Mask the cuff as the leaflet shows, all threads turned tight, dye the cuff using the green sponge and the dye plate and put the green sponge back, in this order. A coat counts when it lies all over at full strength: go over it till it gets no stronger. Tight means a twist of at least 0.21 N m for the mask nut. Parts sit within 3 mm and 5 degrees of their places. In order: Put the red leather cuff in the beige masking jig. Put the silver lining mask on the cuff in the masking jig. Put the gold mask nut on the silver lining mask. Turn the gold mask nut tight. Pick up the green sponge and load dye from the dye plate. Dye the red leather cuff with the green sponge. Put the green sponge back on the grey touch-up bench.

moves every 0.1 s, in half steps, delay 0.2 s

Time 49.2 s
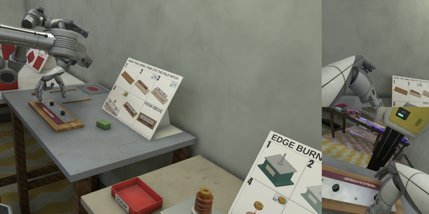C520 R382618586511598487408505460089t510499634i525604636m507604635r489544572e414545528 L397551640572556459438526426104t509510633i525388635m507387635r489387631e302608642

R457504547506540500500t501504500m500495500
R457504547506540500500t501504500i500493500m500495500
R456504549509540499500t501505500i500496500m500495500
R456504549509540499500i500494500m500495500
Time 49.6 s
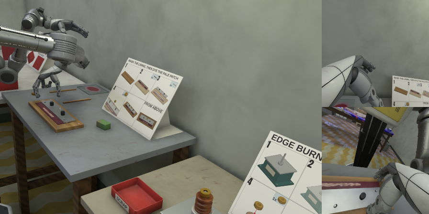C520 R372619598507599487401506491075t511505634i525597636m507596635r489544572e412549531 L397551640572556459438526426104t509510633i525388635m507387635r489387631e302608642

R459504548506540500500t501505500m500495500
R459504548506540500500t501506500i500494500m500495500
R457506547508540501500m500495500
R457506547509540499500t501506500i500495500m500495500
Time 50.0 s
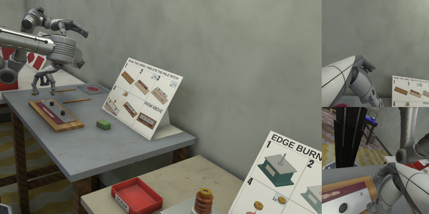C520 R364621607505599489402506516065t512510634i525591636m507591635r489544572e411551533 L397551640572556459438526426104t509510633i525388635m507387635r489387631e302608642

R458506546507540499500i500495500m500495500
R457504547506540500500t501506500i500495500m500495500
R457506547508540501500t501503500i500494500m500495500
R457506547509540499500t501503500i500495500m500495500
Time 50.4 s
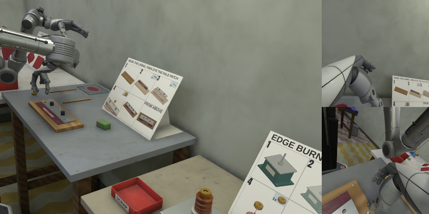C520 R356622617502600491410506544052t513517634i525585636m507585635r489544572e409552537 L397551640572556459438526426104t509510633i525388635m507387635r489387631e302608642

R455508547507540499500t501503500
R458508546507538499500t501504500i500498500
R458512546506538500500t500504499i500496499m500498499r500500499
R463510539506534500500t501513498i500493498m500493498r500500497
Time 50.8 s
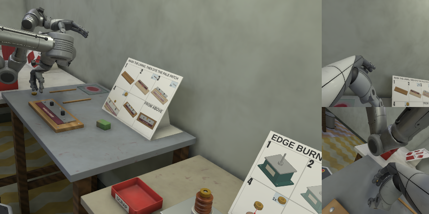C520 R346624629500600495429504570040t514521634i525578636m507578635r489544572e405547546 L397551640572556459438526426104t509510633i525388635m507387635r489387631e302608642

R467508528506524500500t500500501i500501500m500500501r500499500e474466543
R457506515503514503500m500502501r500500501e455404568
R480506513503514499500e430356588 Le498500499
R501508518504518495500e430382571
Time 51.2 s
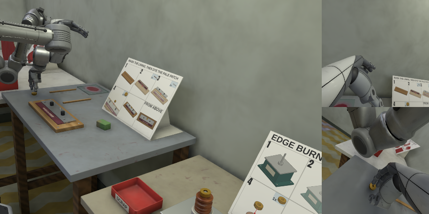C520 R339626636499600498444501583028t515529633i525574634m507574634r489543570e401542553 L397551640572555459438526426104t509510633i525388635m507387635r489387631e302608642

R507506516506516496500e454444540
R500506504503510499500e475480520
R500500500503504499500
hold
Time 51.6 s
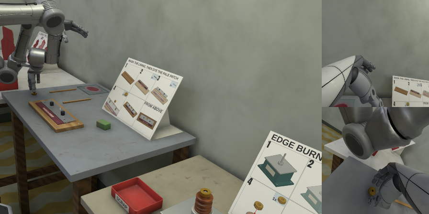C520 R336629640500600500453500589037t514524635i525578635m507578635r489544571e386518569 L397551640572555459438526426104t509510633i525388635m507387635r489387631e302608642

hold
hold
hold
hold
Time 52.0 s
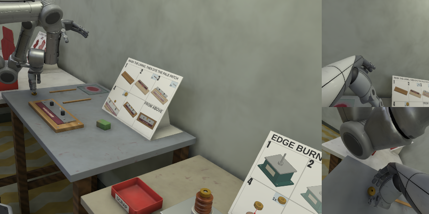C520 R336629640500600500454500589038t514524635i525578635m507578635r489544571e385517569 L397551640572555459438526426104t509510633i525388635m507387635r489387631e302608642

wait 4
R500498496
hold
hold
hold
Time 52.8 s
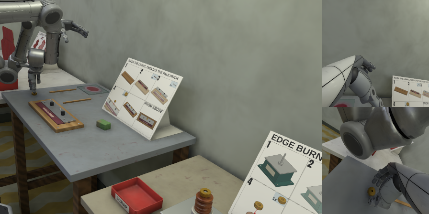C520 R336629640500600500454500589038t514524635i525578635m507578635r489544571e385517569 L397551640572555459438526426104t509510633i525388635m507387635r489387631e302608642

R497504501
R498512506
R499516504
R499514502t501504500i500498500m500498500
R501512498t501507500i500495500m500495500
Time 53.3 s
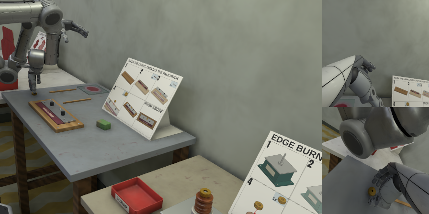C520 R336630641500600500454500589038t514524635i525578635m507578635r489544571e385519570 L397551640572555459438526426104t509510633i525388635m507387635r489387631e302608642

R499508497t502510500i500492500m500492500
Rt501506500i500490500m500490500
Rt501505500i500495500m500495500
R499498497t500503499i500499499m500500499
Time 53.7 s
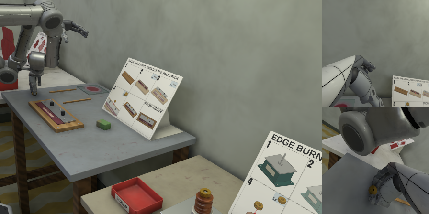C520 R337633641500600500454500589023t515531635i525572636m507571635r489544571e385522570 L397551640572555459438526426104t509510633i525388635m507387635r489387631e302608642

Rt501510497i500498499m500499498r500500498
Rt501514495i499495498m500495497r500500497
Rt501514496i499493498m500493498r500500497
R499490497t501513496i499492498r500500497
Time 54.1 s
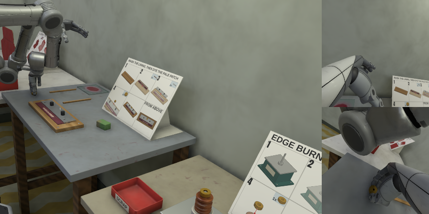C520 R337633641500600500454500589021t516533634i526571635m507570635r489544570e385522570 L397551640572555459438526426104t509510633i525388635m507387635r489387631e302608642

R497480497t501513497r500500497
R499468497t501513497r500500497
R499464497t501513496r500500497e500472496
R499470497t501513496r500501497
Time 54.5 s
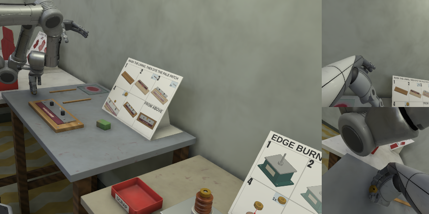C520 R336631641500600500454500589019t516534634i526570635m507570635r489544566e385519570 L397551640572555459438526426104t509510633i525388635m507387635r489387631e302608642

R501480496500502500500t501513496r500501497
Rt501513496r500501497
Rt501513496r500501498
Rt501513496i498493498
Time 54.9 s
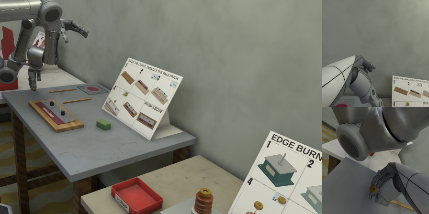C520 R337626641500600500455500589019t516534634i526570635m507570635r489545562e384515569 L397551640572555459438526426104t509510633i525388635m507387635r489387631e302608642

Rt501513496r500502499
R500498494500498500500t501513496
R516496481500494500500t501513496
R536492465500490500500t501513496
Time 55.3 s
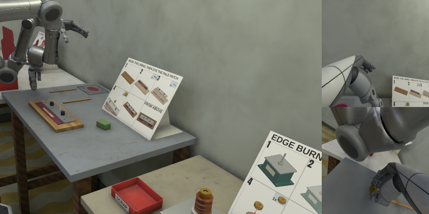C520 R337626641500600500455500589020t516534634i526570635m507570635r489546561e385515569 L397551640572555459438526426104t509510633i525388635m507387635r489387631e302608642

R559488444500486500500t501513496
R572484428500480500500t501513496
R578482419500478500500t501513496
R576480419500478500500t501513496
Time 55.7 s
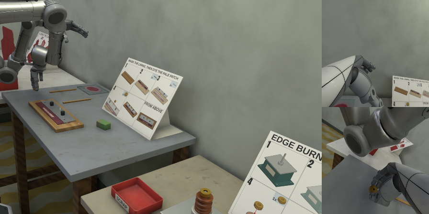C520 R343625635500600500449500586020t516534634i525570635m507570635r489547560e394517561 L397551640572555459438526426104t509510633i525388635m507387635r489387631e302608642

R574480418497478501500t501513496e570550381
R574482418497478501500t501513496
R573482415497478501500t501513496
R573482415500478500500t501513497
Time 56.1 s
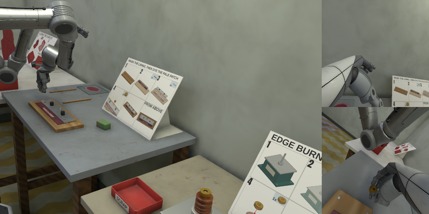C520 R361620617500600501435500576020t516534634i525570635m507570635r489547560e414526532 L397551640572555459438526426104t509510633i525388635m507387635r489387631e302608642

R572486413500478500500t501513497
R572490413497478501500t501513496
R569494414497478501500t501513496
R568500417497478501500t501513496
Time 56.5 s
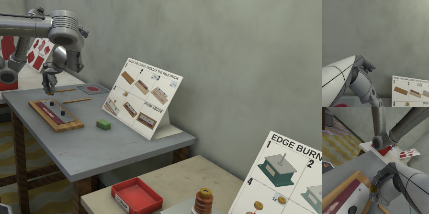C520 R377617600500600501424499565020t516534634i525570635m507570635r489547560e420530510 L397551640572555459438526426104t509510633i525388635m507387635r489387631e302608642

R558510426498480499500t501513496
R546518439498484499500t501513496
R530522458498488499500t501513496
R519520475498492499500t501513496
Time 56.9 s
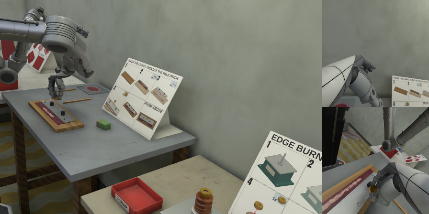C520 R390619584500600501415499553020t516534634i525570635m507570635r489547560e421534495 L397551640572556459438526426104t509510633i525388635m507387635r489387631e302608642

R509514489498496499500t501513496
R502508494t501513496
R499502497t500513496
Rt500513496
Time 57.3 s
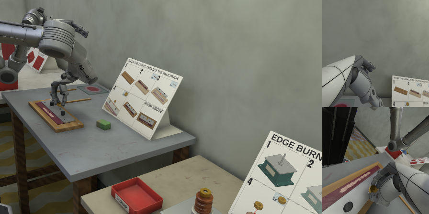C520 R394622579500600500413500549020t516534634i525570635m507570635r489547560e421536493 L397551640572556459438526426104t509510633i525388635m507387635r489387631e302608642

Rt500513497
Rt500513497
Rt500513496
Rt500513496
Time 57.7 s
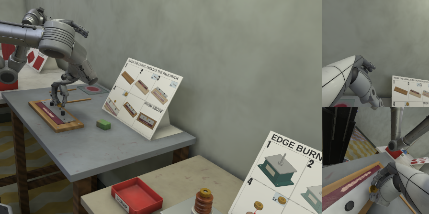C520 R394623579500600500413500549020t516534634i525570635m507570635r489547560e421536493 L397551640572556459438526426104t509510633i525388635m507387635r489387631e302608642

Rt500513496
R498498499500498500500t500513496
R497500501t500513496
R495504502t500513496
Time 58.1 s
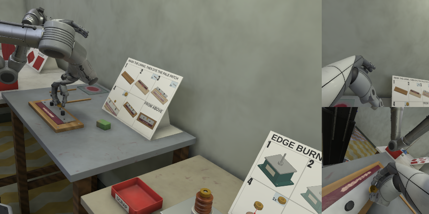C520 R394623579500600500413500549020t516534634i525570635m507570635r489547560e421536493 L397551640572556459438526426104t509510633i525388635m507387635r489387631e302608642

R494506504t500513496
R495506502t500513496
R497504501t500513496
Rt500513496
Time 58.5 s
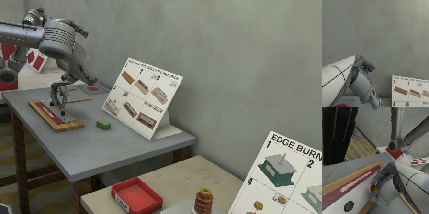C520 R393624580500600500412500548020t516534634i525570635m507570635r489547560e421537494 L397551640572556459438526426104t509510633i525388635m507387635r489387631e302608642

R498502499t500512496
R496502499t500512497
R496502499t500512497
R497504497t500513497
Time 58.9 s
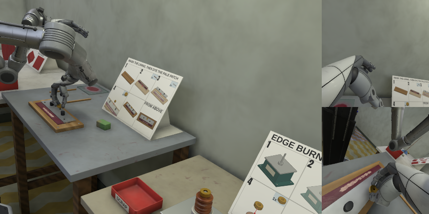C520 R393624580500600500412500548019t516534634i525570635m507570635r489547560e421537494 L397551640572556459438526426104t509510633i525388635m507387635r489387631e302608642

R499504497t500513496
R498498499t500513496
R496500499t500513496
Rt500513496
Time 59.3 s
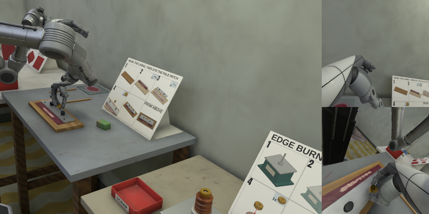C520 R393624580500600500412500548019t516533634i525570635m507569635r489547560e421537494 L397551640572556459438526426104t509510633i525388635m507387635r489387631e302608642

Rt500513496
Rt500513496
Rt500513496
R499502497t500513496
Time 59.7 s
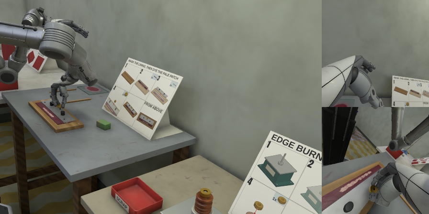C520 R393624580500600500412500548019t516533634i525570635m507569635r489547560e421537494 L397551640572556459438526426104t509510633i525388635m507387635r489387631e302608642

R499500497t500513497
R497498497t500512497
R499498497t500512497m500494497
R501502498t500513496
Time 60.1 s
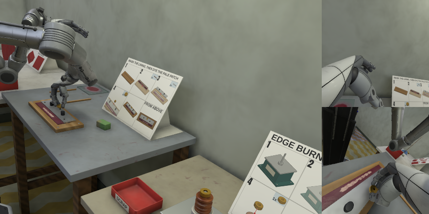C520 R393624580500600500412500548020t516533634i525570635m507569635r489547560e421537494 L397551640572556459438526426104t509510633i525388635m507387635r489387631e302608642

R500504500t500513496
Rt500513496
R497500501t500513496
R497502501t500513496
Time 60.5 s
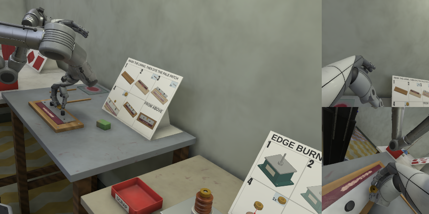C520 R393625580500600500412500548020t516533634i525570635m507569634r489547560e421538494 L397551640572556459438526426104t509510633i525388635m507387635r489387631e302608642

Rt500513496
R496500500t500513496
R496500500t500514496
R496500499t500514496m500495499
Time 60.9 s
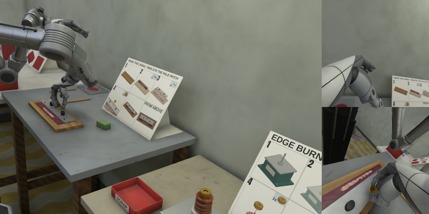C520 R393626580500600500412500548020t516532634i525569635m507569634r489547560e421538494 L397551640572556459438526426104t509510633i525388635m507387635r489387631e302608642

R499500497t500514496
R500502500t500514496
R500504500t500514496
R498506499t500514496
Rt500514496
R498498499t500514496
Rt500514496
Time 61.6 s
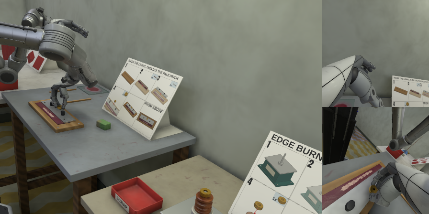C520 R393626580500600500412500548020t516533634i525569635m507568635r489547560e421538494 L397551640572556459438526426104t509510633i525388635m507387635r489387631e302608642

Rt500514496
Rt500514496
Rt500514496
Rt500514496
R497500501t500515496
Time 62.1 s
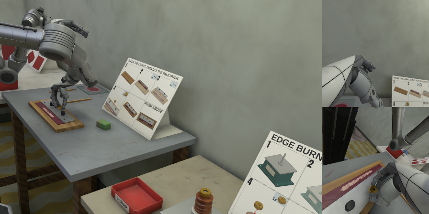C520 R393626580500600500412500548020t516533634i525569635m507569635r489547560e421538494 L397551640572556459438526426104t509510633i525388635m507387635r489387631e302608642

R496502500t500515496
R496502500500518500500t500515496
R496502500498560499500t500515496m499495498
R496502500498592499500t500516495
R496502500501600498500t500516495
R495502502503594499500t500516496
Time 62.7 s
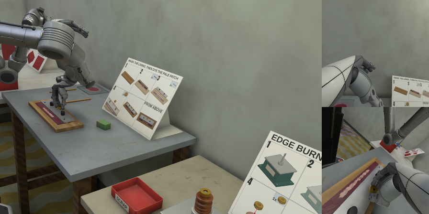C520 R393626580500600499428501569019t516532634i525568635m507568634r489547560e421536491 L397551640572556459438526426104t509510633i525388635m507387635r489387631e302608642

R491500505504586501500t500515496
R493498506503582503500t500516496i500495499e469368641
R498496504502582501500t500517495i500497499m500497499e471418609
R503496503499594497500t500519495i500499500m501498500e485474565
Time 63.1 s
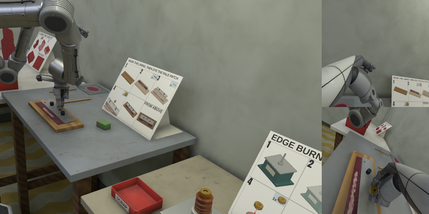C520 R392626580498600501492499600020t515529635i525565634m506567634r489547560e418508506 L398551640572556459438526426104t509510633i525388635m507387635r489387631e302608642

R504498500498606495500t500519495e498522536
R503500497498614495500t501520495i499498500m500499500e510562519
R501502496498616495500t501520494i499497499e519596507
R501502496497616497500t500519494e515626506
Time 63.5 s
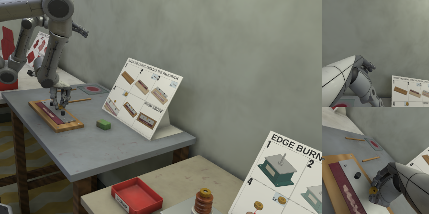C520 R393626580498600501559500580020t515530635i525566635m507567635r489547560e417510514 L397551639572556459438526426104t509510633i525388635m507387635r489387631e302608642

R500502496497616497500t500518495
R500500496499616497500t500517495m500497499
R499500497499612497500t500517495i499494498
R499500497497578497500t500517495e485536548
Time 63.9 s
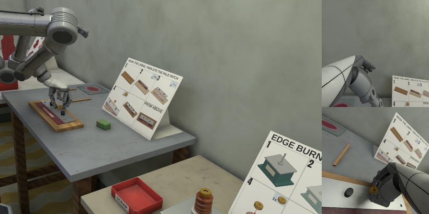C520 R393626580499600501598501521020t515531634i525567635m506568635r489547560e418527517 L397551640572556459438526426104t509510633i525388635m507387635r489387631e302608642

R500498496497536497500t500517495
R500498496t500516495
Rt500516495
R499498497500500500500t500516496
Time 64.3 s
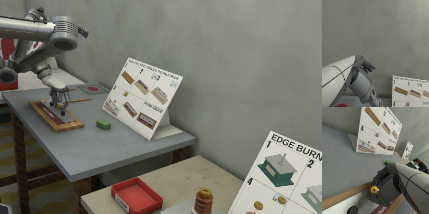C520 R393626580500600500597500476020t515532634i525567635m506569635r489547560e416535525 L397551640572555459438526426104t509510633i525388635m507387635r489387631e302608642

Rt500516496
Rt500516496
Rt500516496
R499498497t500516496i499493498
Rt499516496
Rt499515495
Rt499515495
Rt499515495
R499498497500498500500t500509498i499496499m500498499
R500500496500494500500t500501500i500499500m500499500
R501500496500474500500t500499500i500501500m500501500
R501500496500438500500
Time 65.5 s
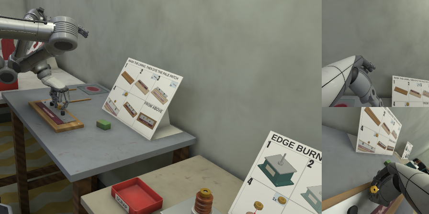C520 R393626580500600500597500477020t515532634i525568635m506569635r489547560e416535526 L397551640572555459438526426104t509510633i525388635m507387635r489387631e302608642

R501498498500408500500t500500499i500501500m500502500e516464444 Le499500502
R499498497499394502500t500501500i500502500m500502500
R499498497501392503500t500498500i500505500m500505500e516454418
R499498497501392503500t499495500i500505500r500498505
